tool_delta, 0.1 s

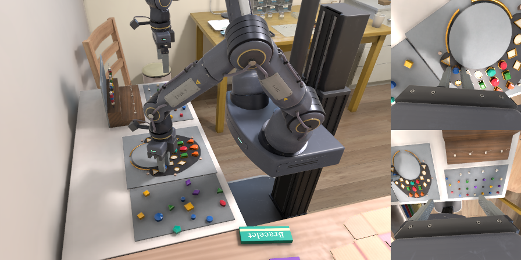R -117 463 1013, 0 100 0, -26 0 97, 110. L -99 674 694, 1 100 0, 33 0 94, 23. Camera 1497, 0 61 79, 100 0 0

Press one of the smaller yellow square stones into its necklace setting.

R500500500 L500498486500501498500
